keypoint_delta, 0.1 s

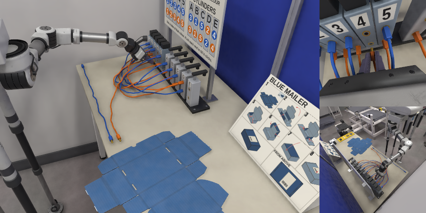R -52 783 1375, 64 71 28, 39 1 -92, 14. Base. Camera 847, 0 63 78, 100 0 0

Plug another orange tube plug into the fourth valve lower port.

R502500501506499487495499513
